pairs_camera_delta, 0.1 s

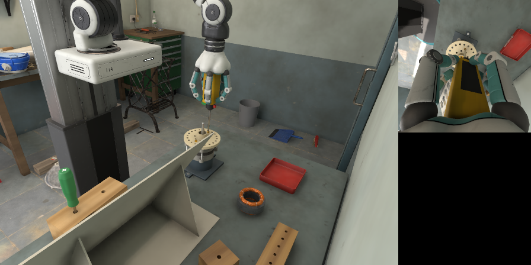R 36 -113 814, -5 86 51, 40 48 -78, 39, tips 0 -30 145, 26 -8 145, 15 21 144, -16 21 145, -29 -11 145. Base. Camera 1408, 4 -87 -50

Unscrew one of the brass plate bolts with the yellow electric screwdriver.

position x=-2 y=+9 z=+6 rotation rx=+0.1 ry=-0.1 rz=+0.0 grip=-15 thumb thumb_x=+0 thumb_y=+28 thumb_z=-17 index index_x=-35 index_y=+11 index_z=-26 middle middle_x=-20 middle_y=-28 middle_z=-25 ring ring_x=+22 ring_y=-28 ring_z=-25 little little_x=+36 little_y=+13 little_z=-26 | base forward=+0 left=+0 turn_left=+0.0
